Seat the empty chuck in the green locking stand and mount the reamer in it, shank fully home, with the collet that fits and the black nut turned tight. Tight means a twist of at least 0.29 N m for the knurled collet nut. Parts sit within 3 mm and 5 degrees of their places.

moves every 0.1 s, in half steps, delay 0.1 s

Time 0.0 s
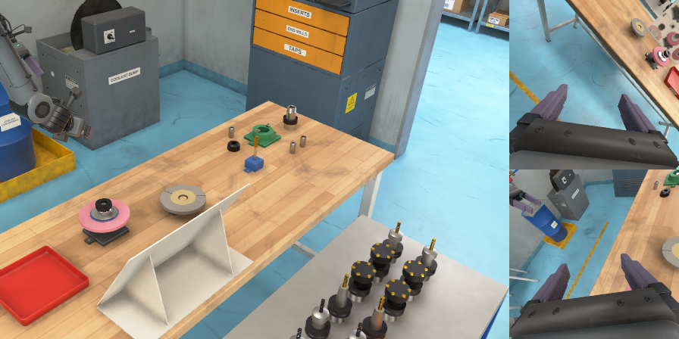C533 R384703598496562578598517491094e359588532 L321715709561575476491476403094e208682726

hold
B502500498
B506499492
B512497484
B519495476
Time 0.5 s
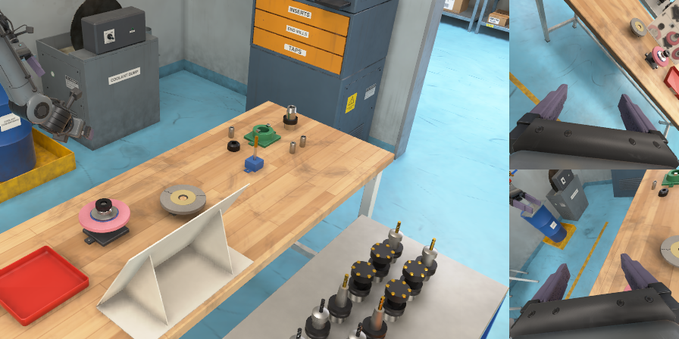C533 R385703597497562578598517490094e359588532 L323716709561575475490476404094e210682728

B526494468
B531493460
B536491453
B540490447
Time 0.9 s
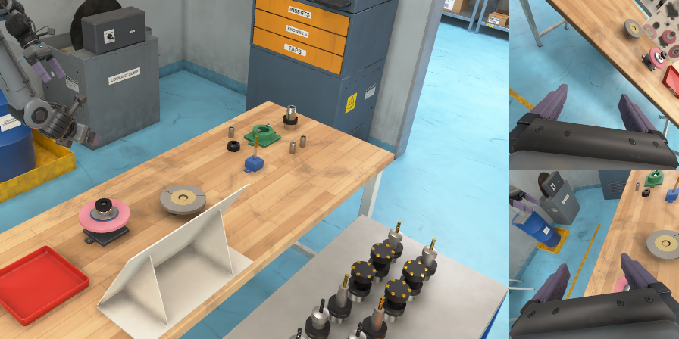C533 R392703590506562578596517479094e359588528 L343715708558575468480476405094e229682737

B545489441
B549487436
B553486432
B556485428
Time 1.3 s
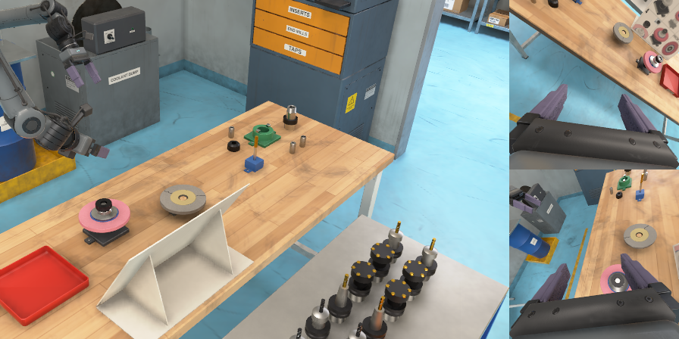C533 R402703575520562576591517462094e358588521 L376715701551575458462476411094e268682750

B558484424
B560483421
B561483420
B562482419
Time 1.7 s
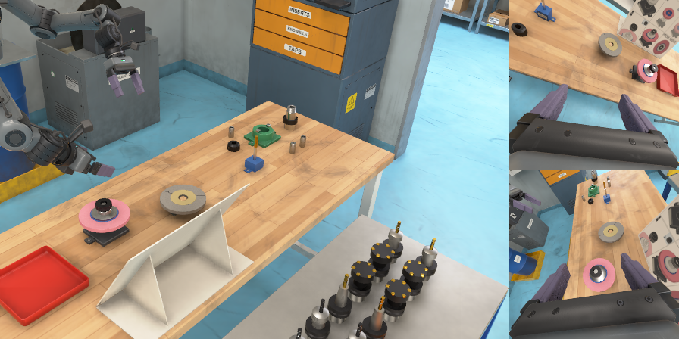C533 R411703555538562569579517441094e356588513 L415715683539575447442476422094e321682756

B563482419
B562483420
B560483421
B558484423
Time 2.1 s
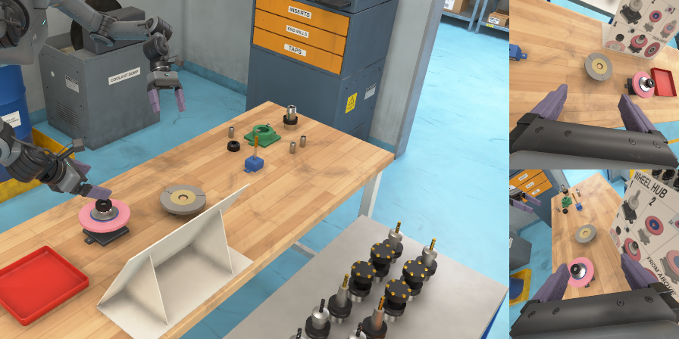C533 R415703532554562557562517423094e351588505 L451715655525575439425476439094e378682749

B556485426
B553486430
B550486435
B546488440
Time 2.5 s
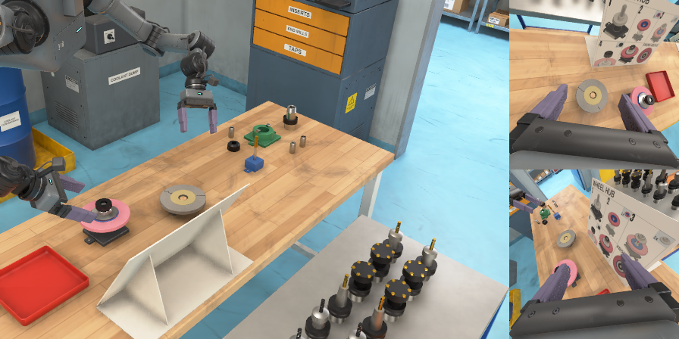C533 R413703510565562544543517412094e344588498 L476715622511575435413476457094e426682731

B542489446
B537491452
B532493459
B526494466
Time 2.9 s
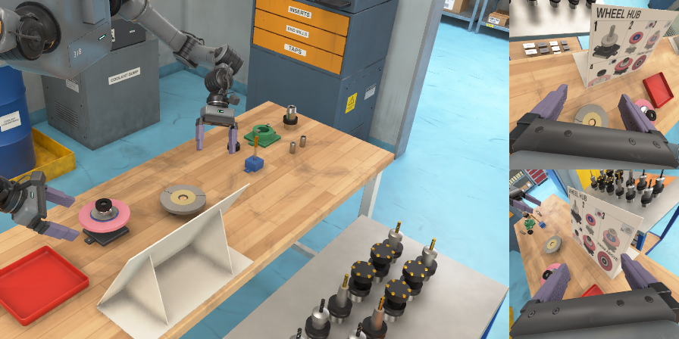C533 R409703495571562533529517406094e339588495 L489715596500575434407476472094e459682709

B520495474
B514497482
B508499490
hold
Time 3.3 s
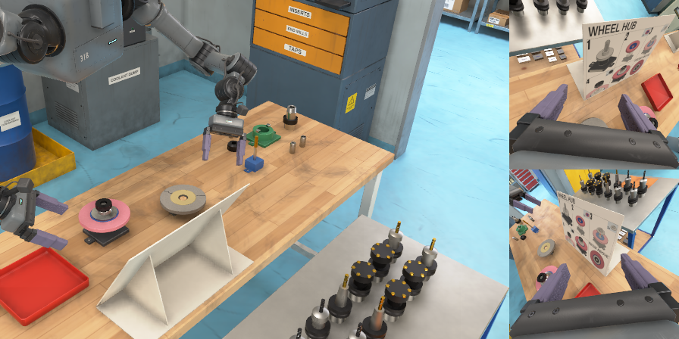C533 R407703489573562528522517404094e336588493 L493715583496575434405476479094e474682697

hold
hold
hold
hold
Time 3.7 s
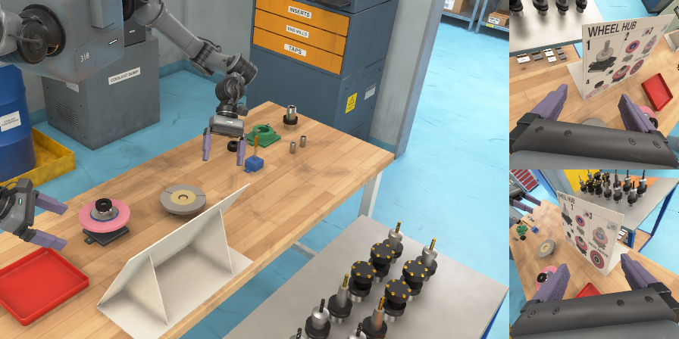C533 R406703489573562528521517404094e336588493 L493715583495575434405476479094e475682696

L503504531503486501500
L506506562505472502500
L505508577507466502500
L507508576507464502500
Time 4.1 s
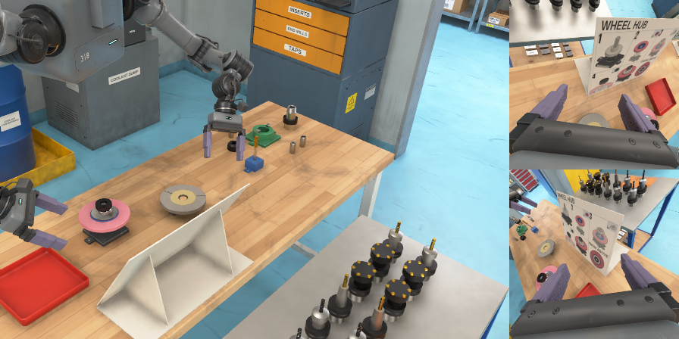C533 R406703489573562528521517404094e336588493 L494716592504577436409476465094e473682703

L507508576507464502500
L508508578507466502500
L508508578507466502500
L508508578507464502500
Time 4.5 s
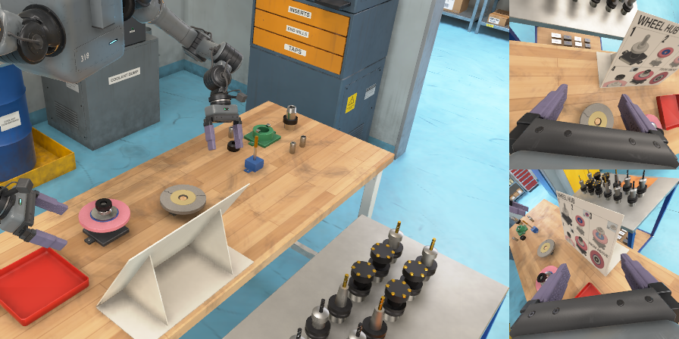C533 R406703489573562528521517404094e336588493 L496718610519580444423477441094e467679718

L506508579507464502500
L506506579507466502500
L506508579509466501500e478472544
L506508579509464501500e479472542
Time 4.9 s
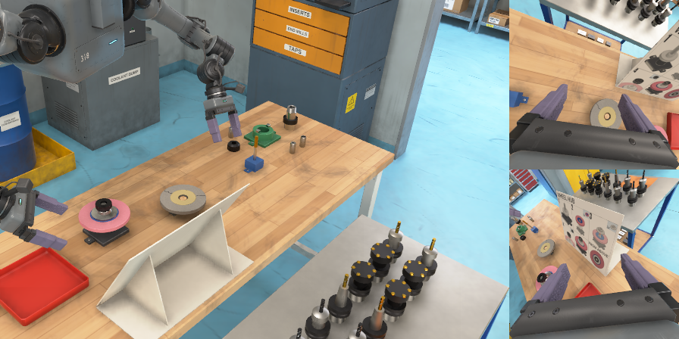C533 R406703489573562528521517404094e336588493 L497719627532584455442480421094e461672730

L504508580508464504500e484464542
L504508581508464504500e485460540
L506508581507466502500e485458535
L504508581507466502500e488456532
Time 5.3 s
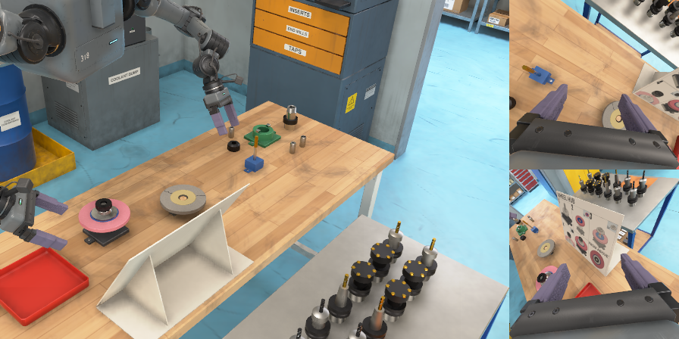C533 R407703489573562528521517404094e336588493 L498721645541586470466484407094e457664739

L504508581509464501500e495456527
L504508581509464501500e496456523
L502508580507466502500e492458520
L500508581508466504500e498458518
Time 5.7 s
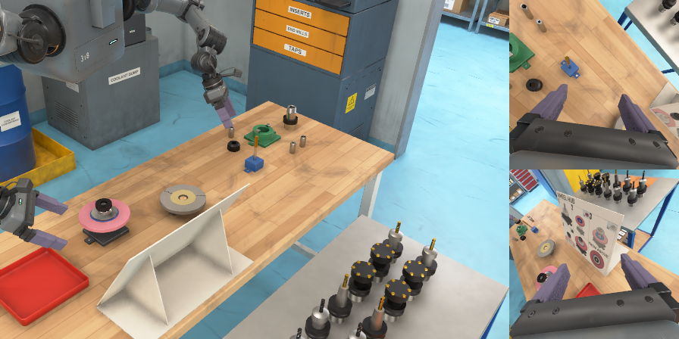C533 R407703489573562527521517404094e336588493 L499723663546588487493489401094e455654746

L503506582507464502500e497458516
L504506581507464502500e497462514
L501508583508464504500e502464510
L501506583509464501500
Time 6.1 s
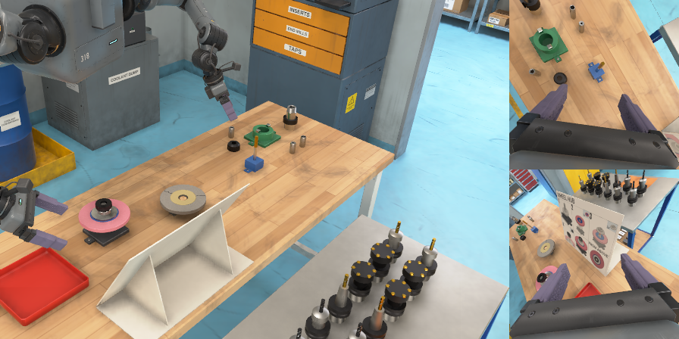C533 R406703489573562528521517404094e336588493 L499724681545589504520494402094e454644750

L501506578509466501500
L498506571507470502500
L500504545505482502500
L499502515503494501500
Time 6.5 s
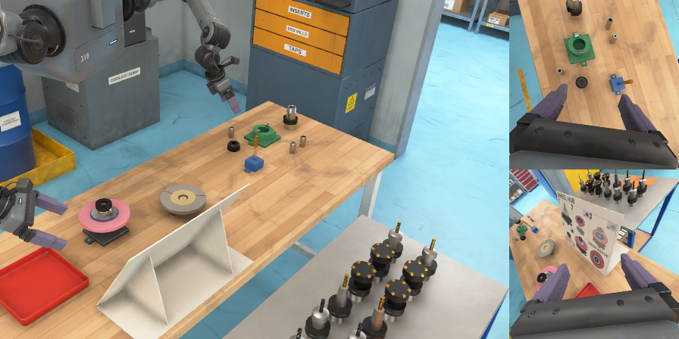C533 R406703489573562528521517404094e336588493 L499726697542589519543500410094e454637752

hold
hold
hold
hold
hold
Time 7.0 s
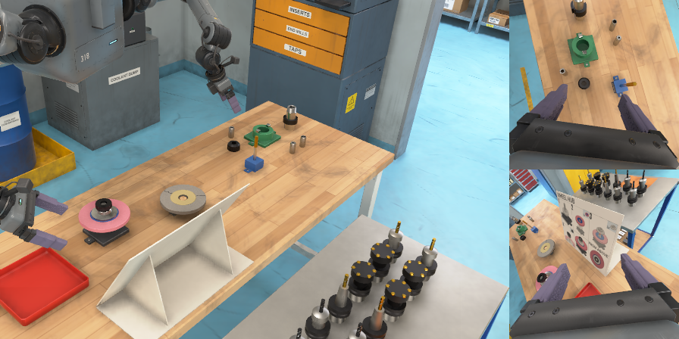C533 R406703489573562527521517404094e336588493 L499726698541589520544500410094e454637752

L516496515500504500482
L533494532500506500500
L553500551498510501500
L567512561498514501500
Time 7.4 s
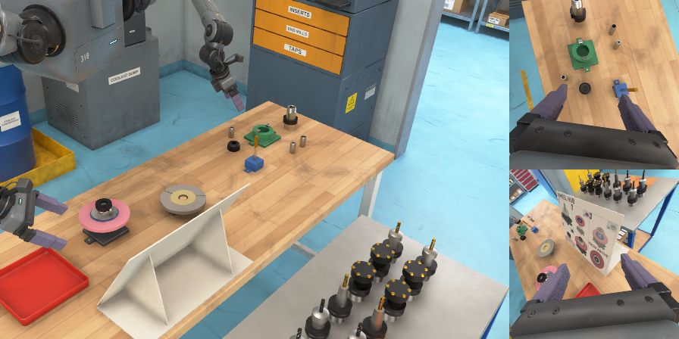C533 R406703489573562528521517404094e336588493 L504725703541589519541500409094e455628752

L574516569498516501500
L574518569498518501500
L574522569500518500500
L572524569500516500500
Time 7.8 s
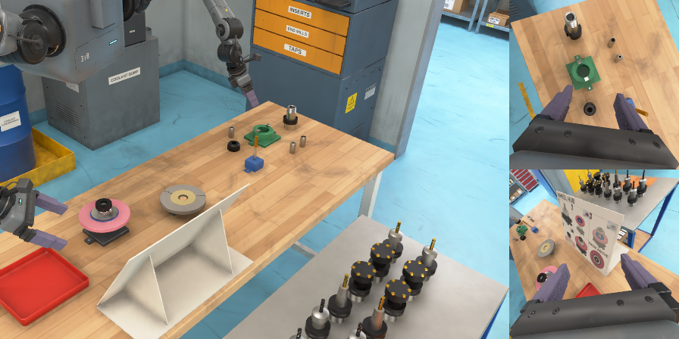C533 R406703489573562528521517404094e336588493 L520729718543589513530500404076e456614751

L570526568497514499500
L572526569499514498500
L572528567500516500500
L572528567500516500500
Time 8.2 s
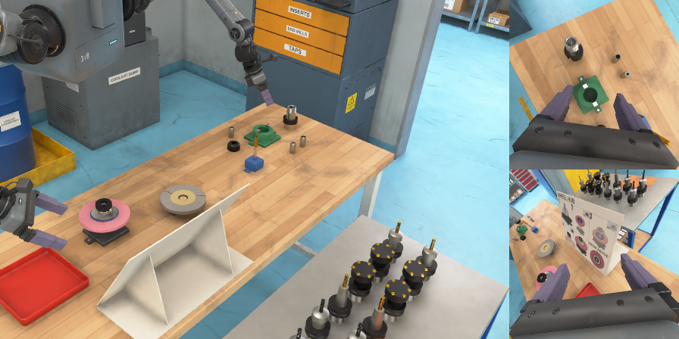C533 R406703489573562527521517404094e336588493 L536735733544589508518500402076e455620752

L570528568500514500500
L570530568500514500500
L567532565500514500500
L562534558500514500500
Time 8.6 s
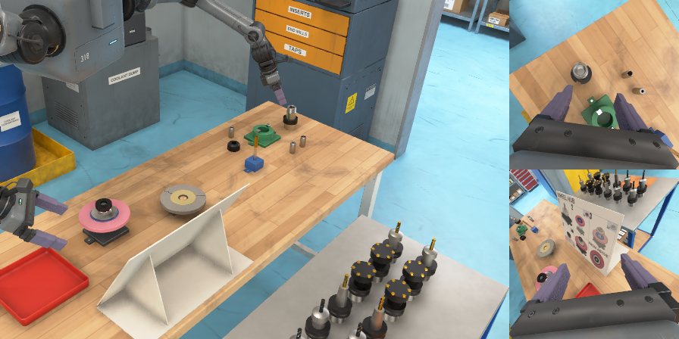C533 R406703489573562527521517404094e336588493 L551742748544590502507499400076e454640751

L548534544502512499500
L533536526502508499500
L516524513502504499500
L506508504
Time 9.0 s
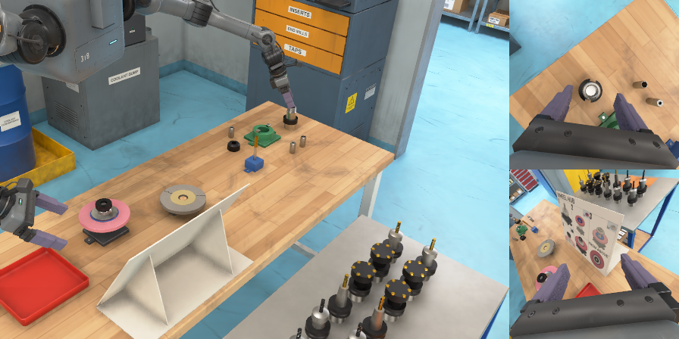C533 R406703489573562527521517404094e336588493 L560749757544590499499499400076e463655740

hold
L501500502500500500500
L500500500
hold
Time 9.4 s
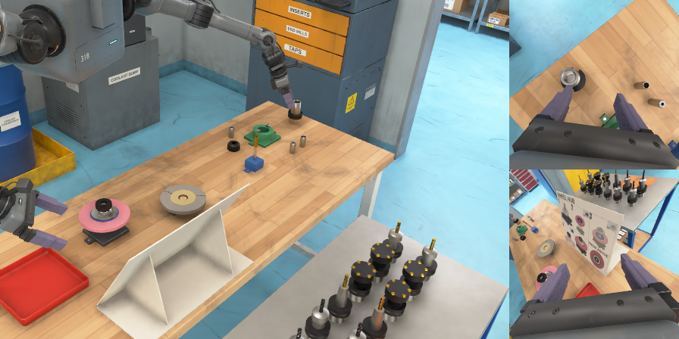C533 R406703489573562527521517404094e336588493 L561749757544590499498499400076e465656739

hold
L507492514500492500500
L515486529501486497500
L521482539501480497500
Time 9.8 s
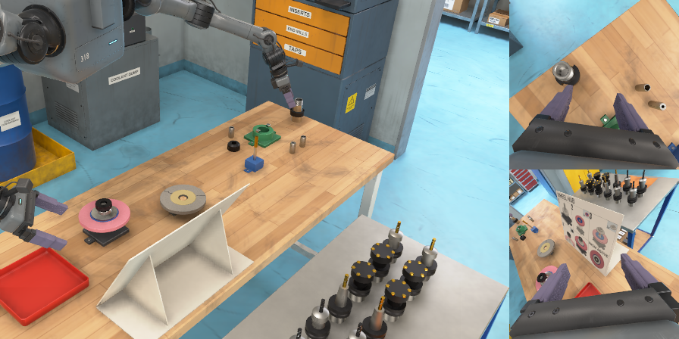C533 R406703489573562527521517404094e336588493 L562748759544590501502499400076e465656738

L521480546501478497500
L521480539501480497500
L517484534501482497500
L509492520
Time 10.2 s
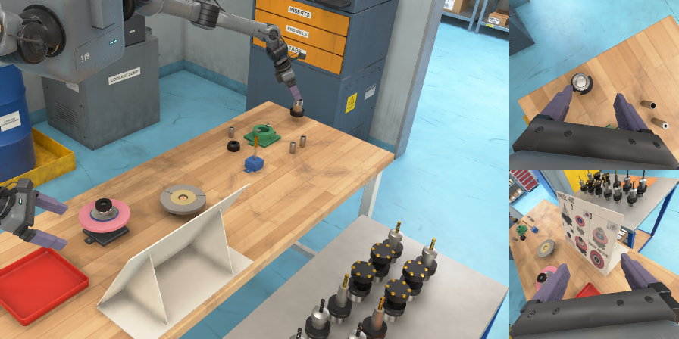C533 R406703489573562527521517404094e336588493 L566744768546589508518500402076e470655734

L504498505
hold
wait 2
R500502500
R500506500 L500498500
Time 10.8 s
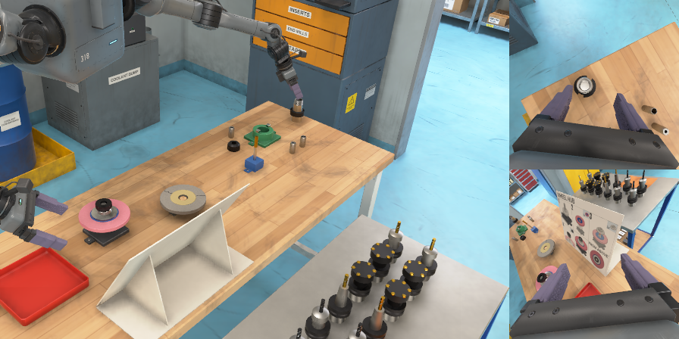C533 R406703489573562527521517404094e336588493 L567744770546588509520500402076e473655732

R500514500e500514500 Le490508512
R500520500e501520502 Le486514520
R500526500e501526502 Le486516520
R500530500e500530500 Le486516520
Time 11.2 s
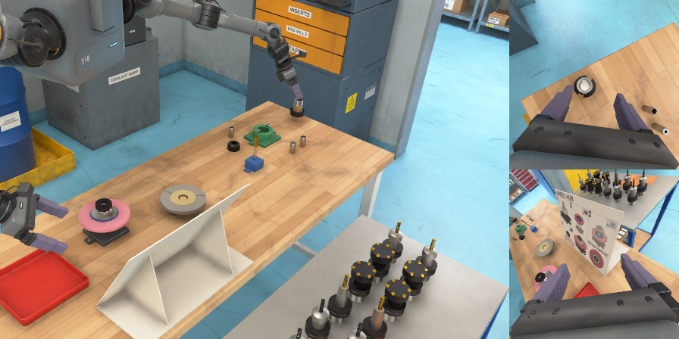C533 R406706489573562528521517404094e336591493 L567744769546588510520500402076e471657734

R500534500e498534501 L500498500e486518520
R500536500e498538501 Le488518519
R500538500e500538500 Le489518517
R500540500e502540499 Le491518516
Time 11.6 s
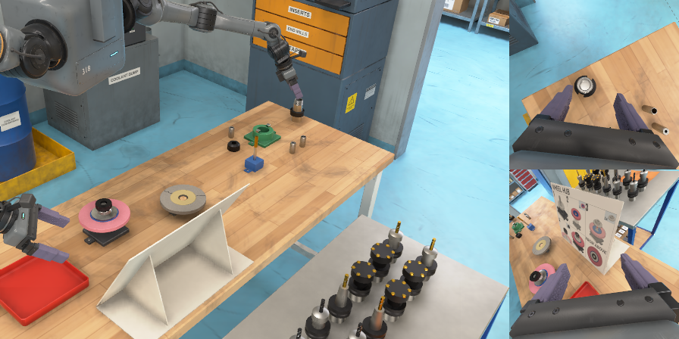C533 R406714489573562528521517404094e336598493 L567743770546588510520500402076e468660739

R500540500e500540500 Le492520514
R500536500e501536502 Le493520511
R500532500e501532502 Le493518511
R500528500e501528502 L502500499e496516508
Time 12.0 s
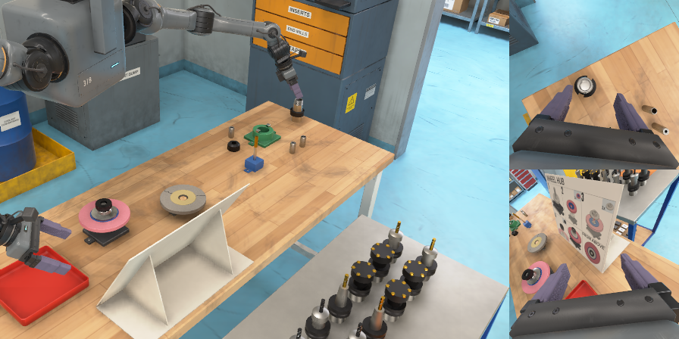C533 R406723489573562528521517404094e336607493 L567743770546588510520500402076e466665742

R500524500e500524500 L500502500e498514505
R500518500e500518500 Le497510503
R500510500
R500504500
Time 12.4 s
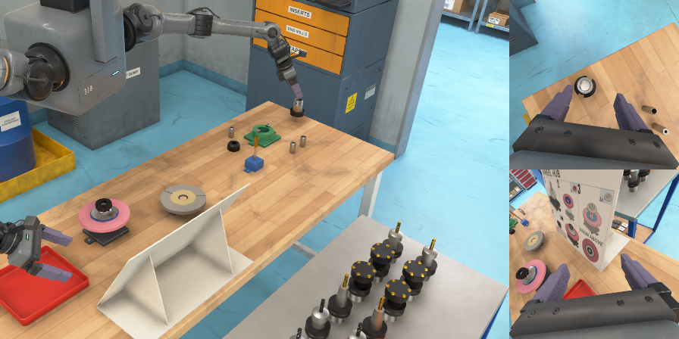C533 R406728489573562527521517404094e336612493 L567743770546588510520500402076e465668744

hold
hold
hold
L507514512500498500500
L512528526500496500500
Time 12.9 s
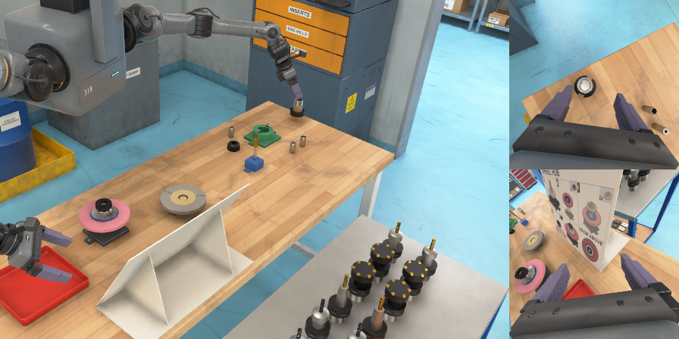C533 R406728489573562528521517404094e336613493 L567743770546588510520500402076e465668744

L513538525
L512540521500498500500
L507540512
L501540504
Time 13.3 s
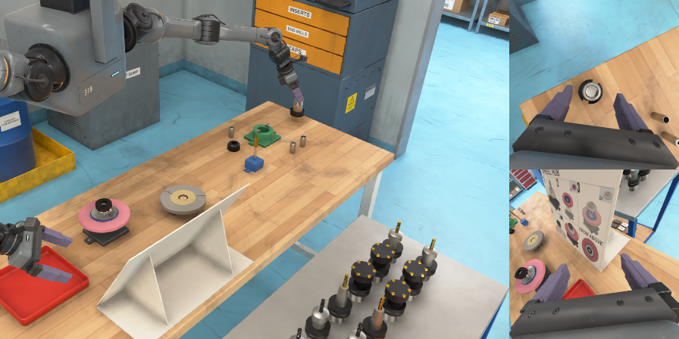C533 R406728489573562527521517404094e336613493 L569751775545589510522500402076e474672735

L500538500
L503526501e530500461
L503520503e520504473
L500524506e509512479
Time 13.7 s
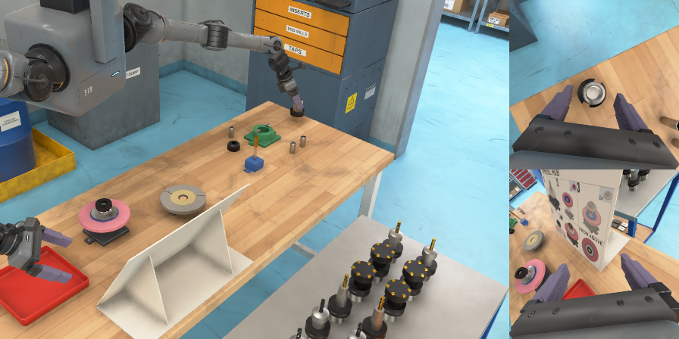C533 R406728489573562527521517404094e336613493 L570759775546588510522500402076e481673727

L497534503e503520484
L495530498
L497512499
hold
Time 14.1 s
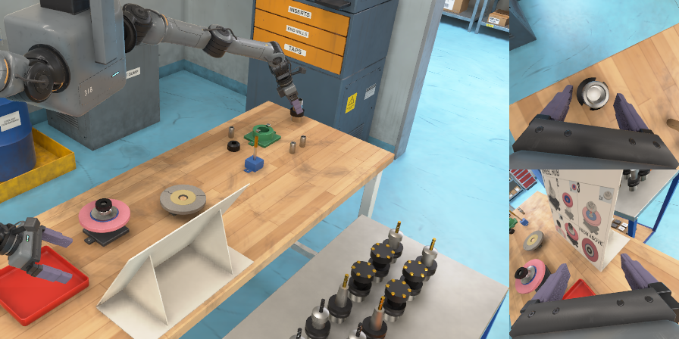C533 R406728489573562527521517404094e336613493 L570764775546588510522499402076e482676724

L501500502500500500460
L500500500500500500460
L500500500500500500460
hold
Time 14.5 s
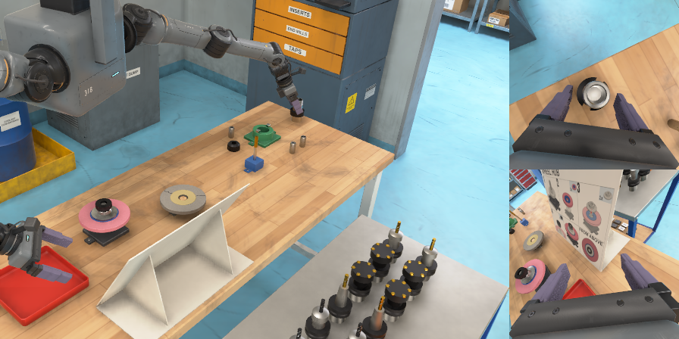C533 R406728489573562527521517404094e336613493 L570764775546588510522500403076e482676723

hold
L498500501500500500460
L498500501500500500460
L500500500500500500490
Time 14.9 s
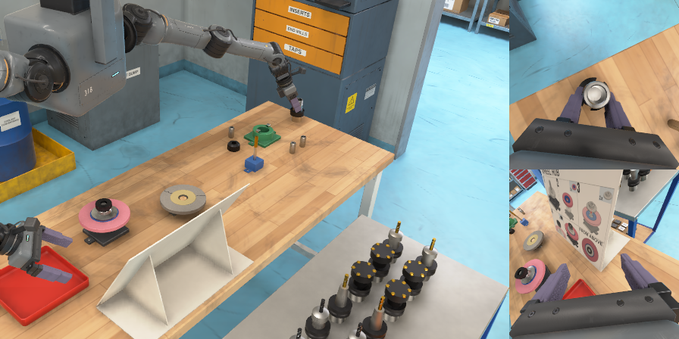C533 R407728489573562527521517404094e336613493 L570764776546588510522500403038e482676724

L500500500500500500490
L500500500500500500490
hold
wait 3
L497486497500492500500
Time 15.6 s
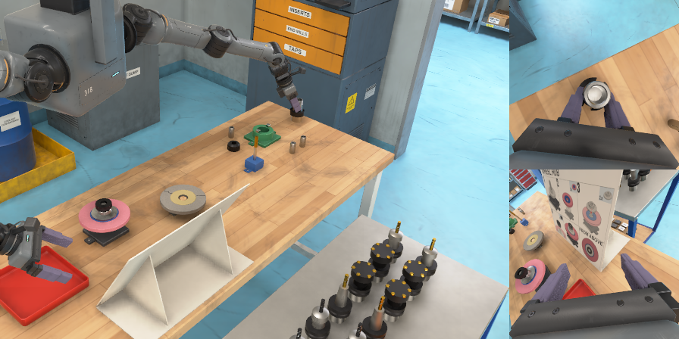C533 R407728489573562527521517404094e336613493 L570764776546588510522500403039e482676724

L495470493500484500500
L488458485500482500500e443456583
L488452479499480496500e440450575
L479452472499480496500
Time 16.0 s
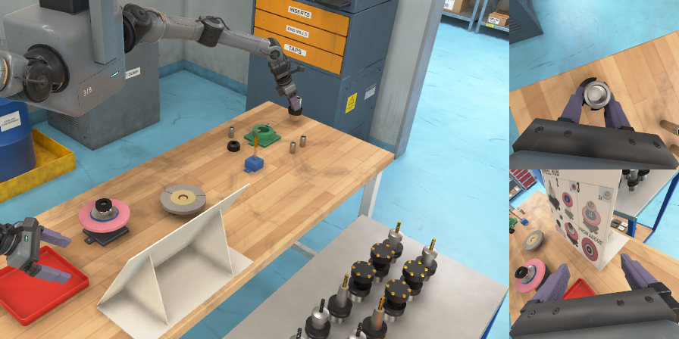C533 R406728489573562527521517404094e336613493 L567760772543589516534500406039e474671735

L468458460499476498500
L457464448499470498500
L452468439499466498500
L449468438500464500500
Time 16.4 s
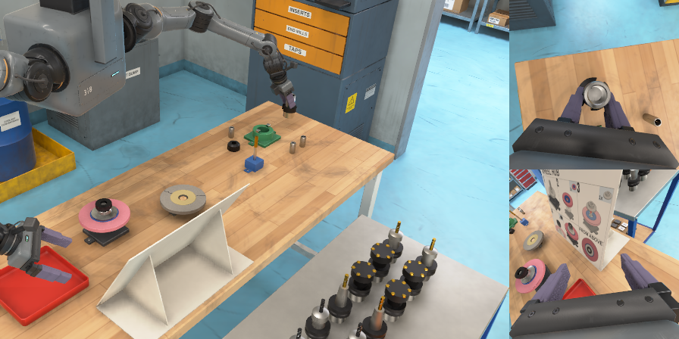C533 R406728489573562527521517404094e336613493 L558753762539589524552500415039e464662746

L452470439500464500500
L454472438499466498500
L451474437499466498500
L449476438499464498500
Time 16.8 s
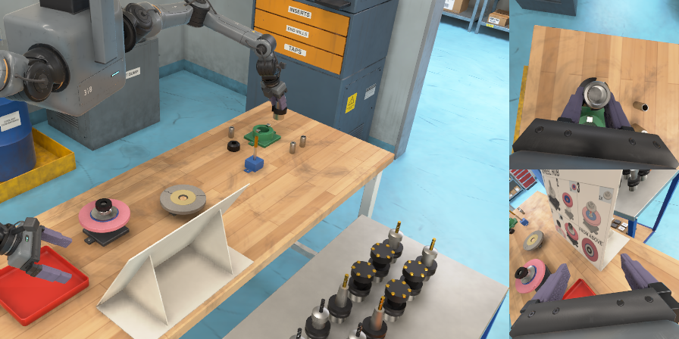C533 R406728489573562527521517404094e336613493 L546749748531589533573500432039e461658748

L451480437499464498500
L451482437500464500500
L459490447502470499500
L472498464502478499500
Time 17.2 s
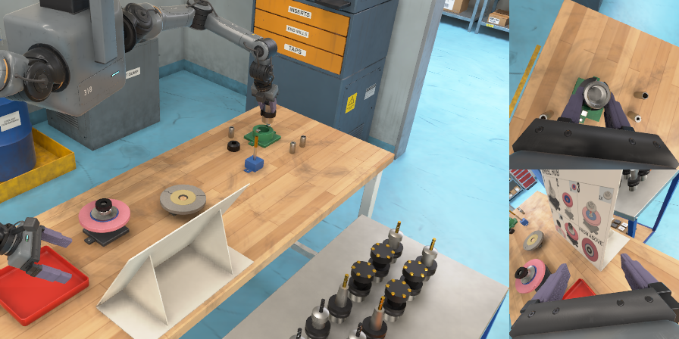C533 R406728489573562527521517404094e336613493 L534746734521590539589500454039e463660746

L485500482500486500500
hold
hold
hold
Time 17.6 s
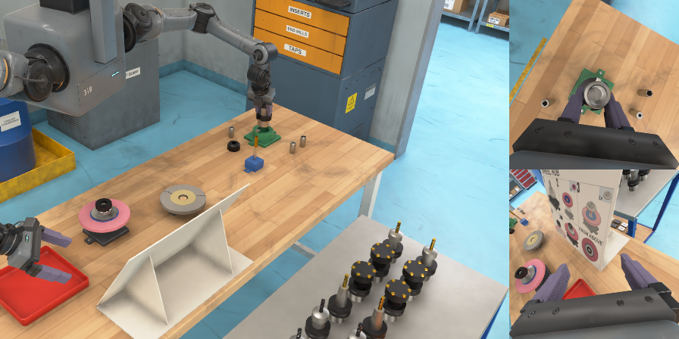C533 R406728489573562527521517404094e336613493 L531747730517590541592500461039e466662744

L502492499504500499500
hold
hold
hold
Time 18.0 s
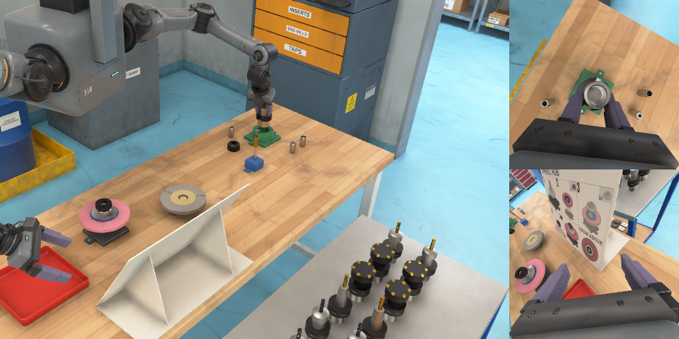C533 R406728489573562527521517404094e336613493 L531747730518589542592500461039e466662744

hold
hold
L503490503
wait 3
L503502503503500497500
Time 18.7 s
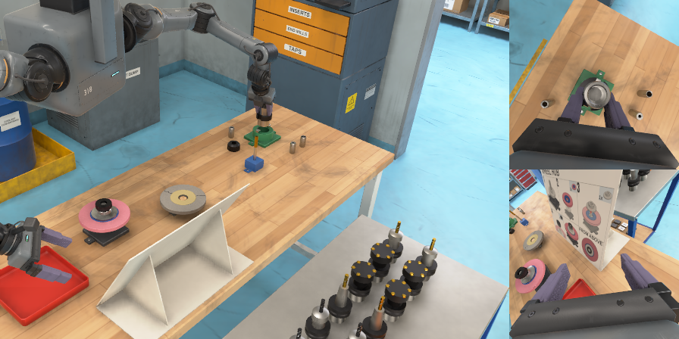C533 R406728489573562527521517404094e336613493 L532747730518589542592500461039e466662744

L504514505505502496500
L501520504
L502518499
L502516499
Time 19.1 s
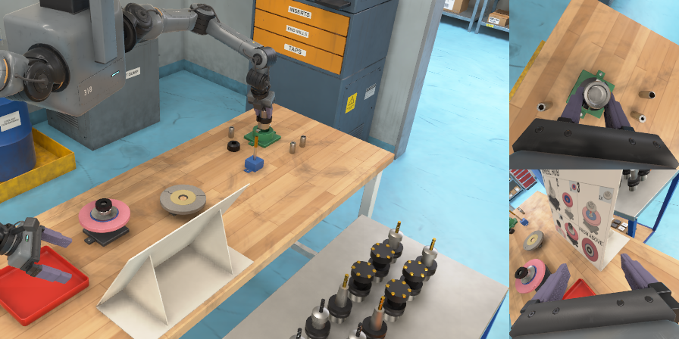C533 R406728489573562527521517404094e336613493 L532751731519588543592499460039e466663744

L503516501
L501518502
L501516502
L503512501
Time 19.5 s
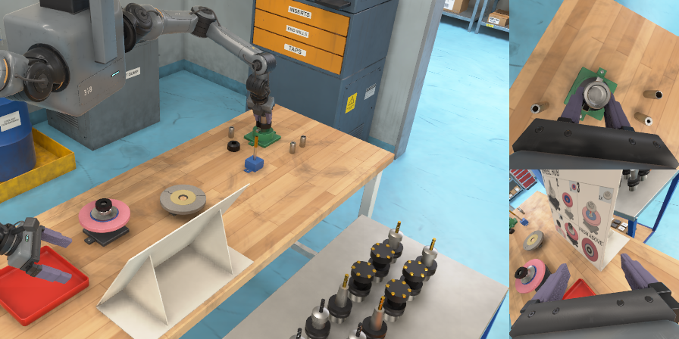C533 R406728489573562527521517404094e336613493 L532757731519588542592499460039e467665743

L503508503
L503502503
hold
hold
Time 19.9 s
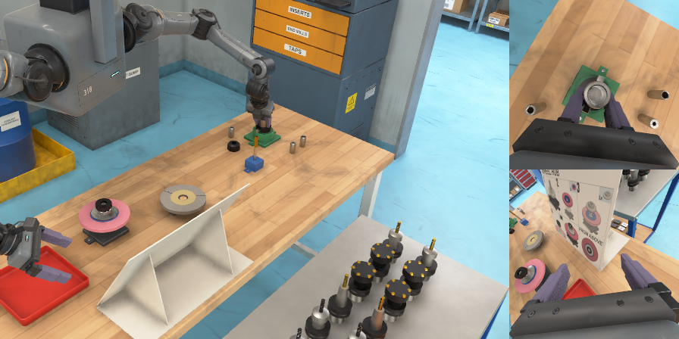C533 R406728489573562527521517404094e336613493 L532760730519588543592499460039e467667742

L503492501
hold
hold
hold
L502492499
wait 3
L503498501500500500523
hold
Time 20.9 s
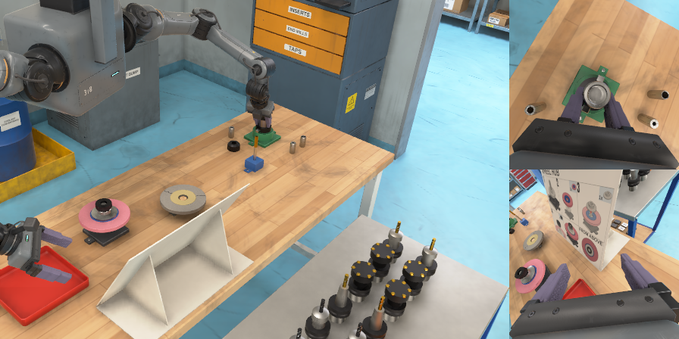C533 R406728489573562527521517404094e336613493 L532760730519588543592499460039e467667742

hold
hold
L501500502
hold
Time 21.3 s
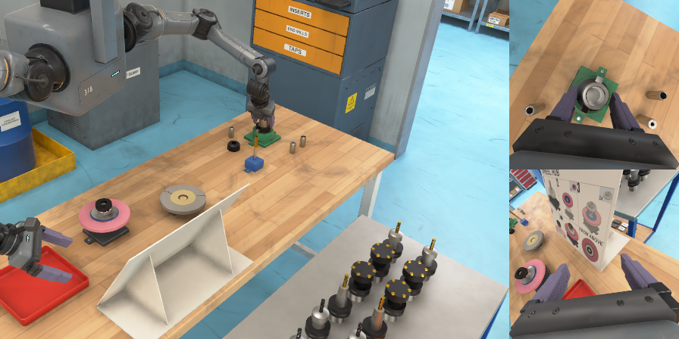C533 R407728489573562528521517404094e336613493 L533760731519588543592499460062e467667742

L497498499500502500500
L498480501498506501500
L499458503498512501500
L494434502498518501500
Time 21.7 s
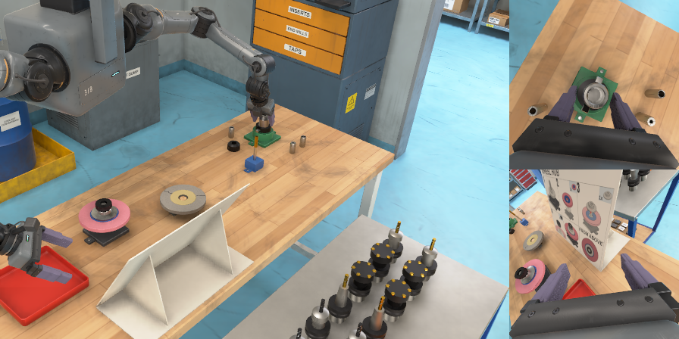C533 R406728489573562527521517404094e336613493 L532757731520589542590499457062e466666743

L484422502498524501492
L460428502497526503500
L439446503497524503500
L422478503497524503500
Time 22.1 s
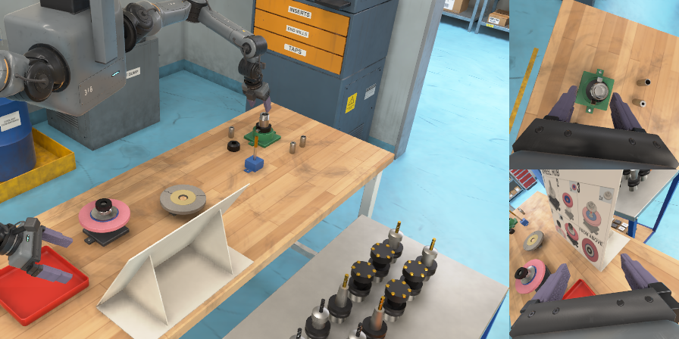C533 R407728489573562528521517404094e336613493 L526741731527589536581499442062e458654750

L415510501497526503500
L420538502497526503500
L430556502497524503500
L447570500498524501500
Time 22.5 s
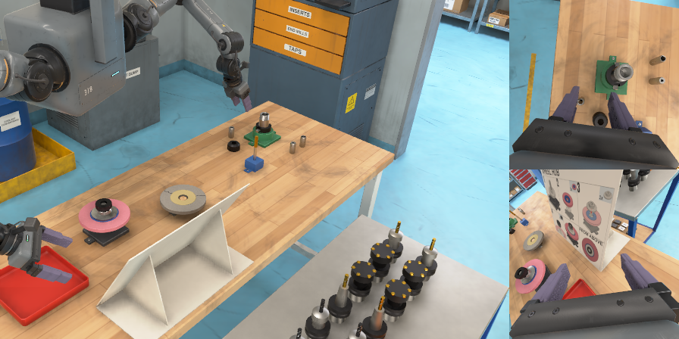C533 R406728489573562528521517404094e336613493 L509745732531591529569500427054e446640756

L463574499498524501500
L478564499499520503500
L492546501498514501500
L500524500
